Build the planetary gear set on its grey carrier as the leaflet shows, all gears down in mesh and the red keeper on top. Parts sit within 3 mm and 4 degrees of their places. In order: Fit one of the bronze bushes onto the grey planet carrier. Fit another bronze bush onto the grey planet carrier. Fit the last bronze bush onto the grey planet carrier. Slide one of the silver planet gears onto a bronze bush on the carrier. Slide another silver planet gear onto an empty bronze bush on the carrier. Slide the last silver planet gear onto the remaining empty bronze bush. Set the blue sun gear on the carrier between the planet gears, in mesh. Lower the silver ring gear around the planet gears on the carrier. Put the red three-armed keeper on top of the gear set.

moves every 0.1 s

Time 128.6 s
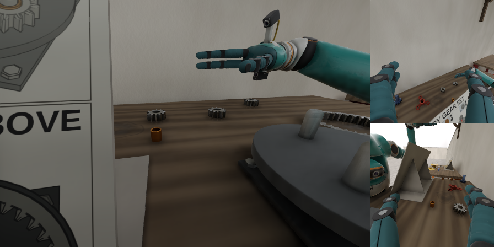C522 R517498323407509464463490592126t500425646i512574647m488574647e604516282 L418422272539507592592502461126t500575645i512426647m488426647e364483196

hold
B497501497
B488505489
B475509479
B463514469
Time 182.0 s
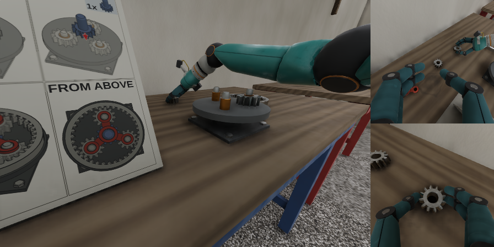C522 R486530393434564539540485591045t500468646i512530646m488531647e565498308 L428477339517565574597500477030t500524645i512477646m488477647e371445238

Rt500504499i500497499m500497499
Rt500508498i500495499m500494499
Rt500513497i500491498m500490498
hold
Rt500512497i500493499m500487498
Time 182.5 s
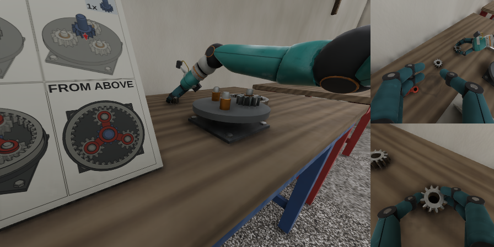C522 R486530393434564539540485591038t500472645i512523645m488532646e565498308 L428477339517565574597500477030t500524645i512477646m488477647e371445238

Ri500495499m500486497
Rm500485497
Ri500497500m500484497
Rt500511497
R501499500
R501494500
R501487498
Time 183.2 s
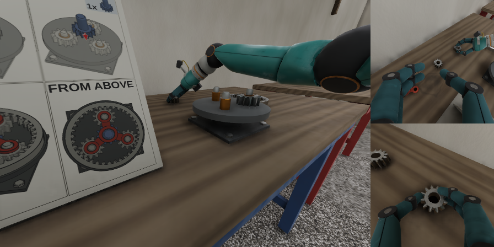C522 R486529393435565539540485590035t500473645i512518644m488532647e565498308 L428477339517565574597500477030t500524645i512477646m488477647e371445238

R506478490e519495501
R514475479t500509498i500501500m500486497e533497497
R522478468500499500500
R526480462
R528484459
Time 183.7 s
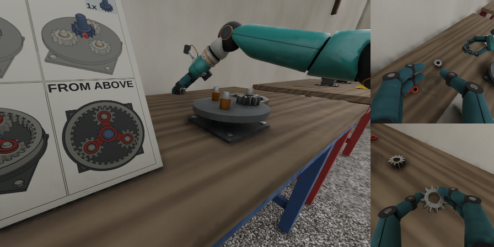C522 R495518380434564540539485591035t500473645i512519644m488532647e583497305 L428477339518564574597500477030t500524645i512477646m488477647e371445237

R528483458500499500500
R528482458
R528482458
R528483459
R528483459499499500500e539487477
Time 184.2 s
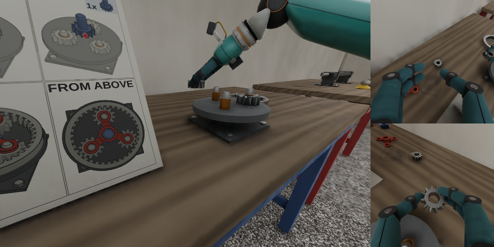C522 R510509358434564539539484591036t500473645i512519644m488532647e605496294 L428477339518564574597500477030t500524645i512477646m488477647e371445237

R526484462e536485477
R523486466500498500500e531486477
R516491475e522490482
R510495485
R505498494
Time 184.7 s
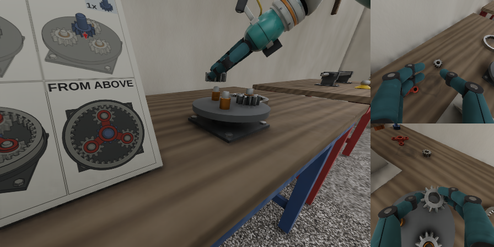C522 R520503342434564538537484591036t500473645i512519644m488532647e619489284 L428477339517565574597500477030t500524645i512477646m488477647e371445238

R501499498
hold
hold
R500504501499501499500
R501508502
R501510502
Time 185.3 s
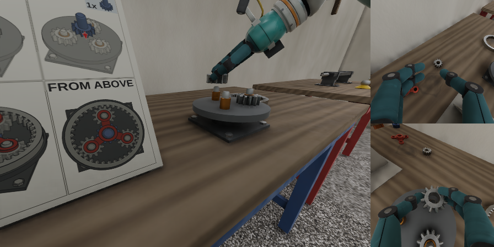C522 R521505342435565538538485591036t500473645i512519644m488532647e620490283 L428477339517565574597500477030t500524645i512477646m488477647e371445238

R500510501
R500509500
R500508500
R500508500
R500509500500500499500
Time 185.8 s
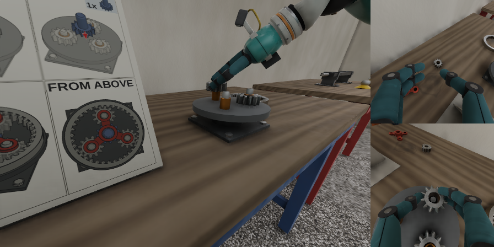C522 R521510342434565538538485591036t500473645i512519644m488532647e620492282 L428477339517565574597500477030t500524645i512477646m488477647e371445238

R500510500
R500511500
R500511500
R500509500
R500506500
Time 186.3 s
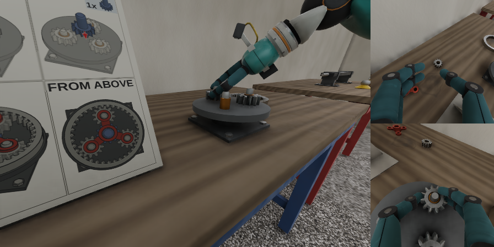C522 R521515342435566538538485591036t500473645i512519644m488532647e620495281 L428477339517565574597500477030t500524645i512477646m488477647e371445238

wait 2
Rt500504499m500493499
Rt500499500m500499500
Rt500498500i500502500m500501500
Rt500497500i500503500m500503500
Rt500497500i500505500m500504500
Rt500492500i500514501m500508500
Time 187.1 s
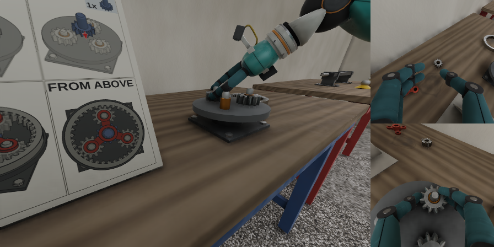C522 R521516342435566538538485591040t500470645i512521644m488534647e620495281 L428477339517565574597500477030t500524645i512477646m488477647e371445238

Rt500491500i500518502
Rt500490500i500519502m500503500
Rt500492500i500508501m500498500
Rt500493500i500501500
Rm500497500
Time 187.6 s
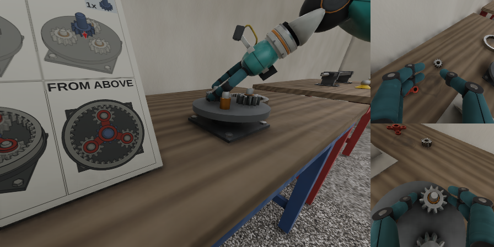C522 R521516343435566537538485591060t500461645i512538646m488538647e619495281 L428477339517565574597500477030t500524645i512477646m488477647e371445238

Ri500498500
hold
Rt500498500
R500498499
R500492499t500499500
R497481500501499501500
R493469502501497501500t500503500
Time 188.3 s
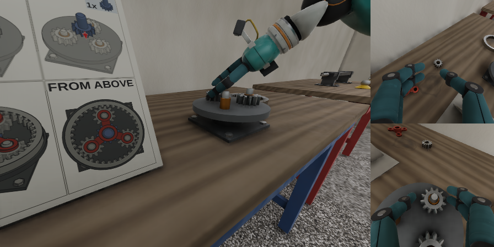C522 R520512342434566537537485592061t500459645i512537646m488537647e619494282 L428477339517564574597500477030t500524645i512477646m488477647e371445238

R483465506501493502500t500499500i500503500m500503500
R471469510501488504500t500499500
R462474513500484505500t500499500
R459475514501483505500
R458477515501484504500
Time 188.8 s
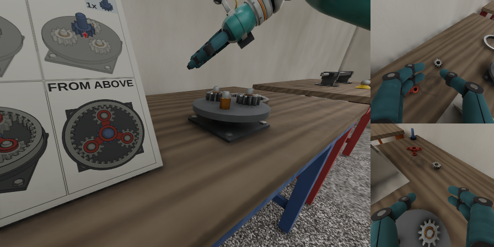C522 R504496347423561522516486598063t500459645i512539646m488539647e605491296 L428477339517565574597500477030t500524645i512477646m488477647e371445238

R456481516501487503500
R454487518500491501500
R454494520500496498500
R454500523500502496500
R456508524499508494500
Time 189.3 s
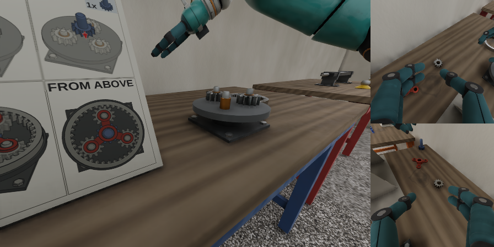C522 R480490358422561511503486599063t500459645i512539646m488540647e578486309 L428477339517565574597500477030t500524645i512477646m488477647e371445238

R458514524499512492500
R459518524499515492500
R461522523500517493500
R461526520500518494500
R464528515501519498500
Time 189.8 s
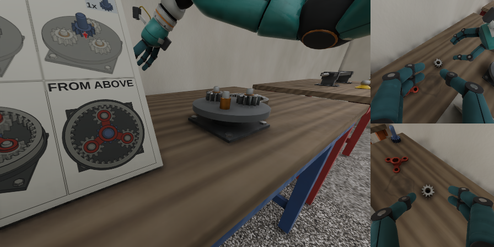C522 R458501370436571528526486595063t500459645i512539646m488540647e554481313 L428477339517565574597500477030t500524645i512477646m488477647e371445238

R469532507503518503500
R477536501504515506500
R483539498503511507500e495526492
R490534498502507505500
R496524499
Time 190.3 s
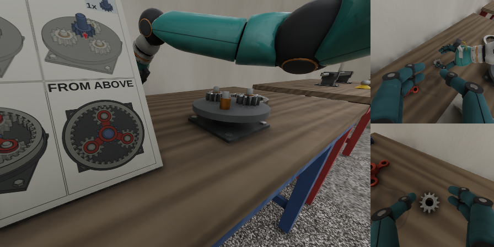C522 R446519371439565546549485586063t500459645i512539646m488540647e546491309 L428477339517564574597500477030t500524645i512477646m488477647e371445238

R499514499501501501500
R500505500
hold
hold
R500504500
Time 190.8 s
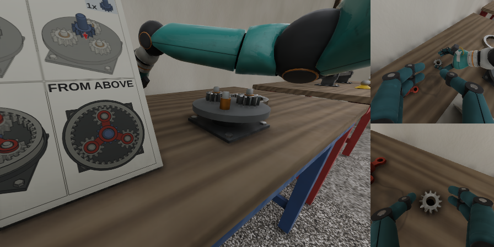C522 R446522371439564547550485585063t500459645i512539646m488540647e546494308 L428477339517564574597500477030t500524645i512477646m488477647e371445238

R500508500
R500512499499500500500
R499513499t500504500i500496500m500496500
R499512500t500512500i500488500m500488500
R499510500t500512500
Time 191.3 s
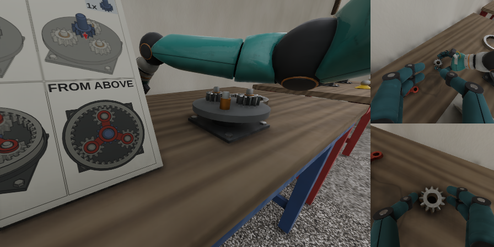C522 R445528371439564546550486585052t500465646i512534646m488534647e546496307 L428477339517565574597500477030t500524645i512477646m488477647e371445238

Rt500504500i500498500m500497500
Rt500502499i500499500m500498499
R500501500t500507498i500497499m500493498
Rt500512497i500493498m500490497
Rm500491498
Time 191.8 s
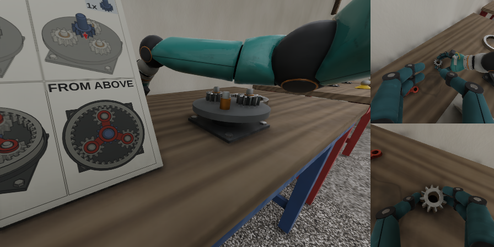C522 R445529371439564546550486585042t500470645i512527645m488532646e545497307 L428477339517565574597500477030t500524645i512477646m488477647e371445238

Rt500512498i500492499m500488498
Rt500511498m500486498
Ri500495500
Rt500510498i500496500m500484498
Rt500511498m500484497
